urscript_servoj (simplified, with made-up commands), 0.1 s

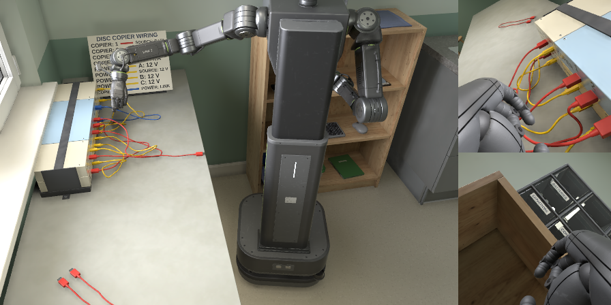R joints -45 8 -6 128 -53 23 41, 335 -104 937, 83 27 -49, 37 40 84, 13, tips 14 21 90, 14 57 91, 6 37 62, -9 34 55, -18 32 51. L joints 46 46 114 74 -92 -69 83, -63 724 926, -8 25 -97, 95 33 1, 13, tips 15 -21 90, 14 -58 92, 5 -36 62, -8 -34 55, -18 -33 50. Torso joints 785. Base. Camera -1401 184 1783, 79 5 -62, 7 -100 1
right: servoj([-0.7782, 0.1338, -0.0974, 2.2400, -0.9218, 0.3940, 0.7120])
right: rq_move(213)
right: set_thumb([0.014, 0.021, 0.090])
right: set_index([0.014, 0.057, 0.091])
right: set_middle([0.006, 0.037, 0.062])
right: set_ring([-0.009, 0.034, 0.055])
right: set_little([-0.018, 0.032, 0.051])
left: servoj([0.8025, 0.8101, 1.9965, 1.2962, -1.6117, -1.2038, 1.4505])
left: rq_move(214)
left: set_thumb([0.015, -0.021, 0.090])
left: set_index([0.014, -0.058, 0.092])
left: set_middle([0.005, -0.036, 0.062])
left: set_ring([-0.008, -0.034, 0.055])
left: set_little([-0.018, -0.033, 0.050])
set_torso([0.785])
set_base([0.000, 0.000, 0.0000])

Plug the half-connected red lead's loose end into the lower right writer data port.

right: servoj([-0.7791, 0.1338, -0.0965, 2.2403, -0.9211, 0.3952, 0.7118])
right: set_index([0.014, 0.057, 0.092])
left: servoj([0.8015, 0.8114, 1.9970, 1.2944, -1.6129, -1.2056, 1.4512])
left: set_thumb([0.015, -0.022, 0.090])
left: set_ring([-0.009, -0.033, 0.055])
left: set_little([-0.017, -0.033, 0.050])
set_base([-0.001, 0.000, 0.0010])
